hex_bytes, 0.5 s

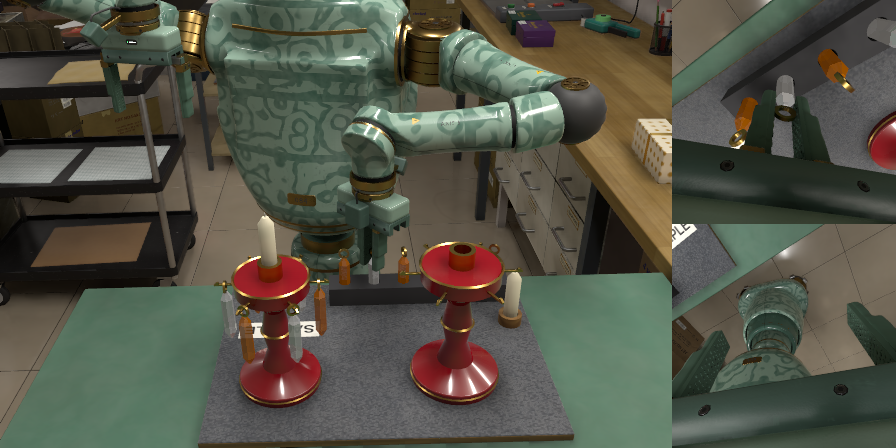R -300 348 996, 0 100 0, -96 0 29, 110. L 38 580 896, -2 100 -1, 70 0 -71, 17. Base. Camera 670, -2 50 87, 100 3 0

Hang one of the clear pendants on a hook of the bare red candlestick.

8008008008008008000008048057087F480281CEB1800800800
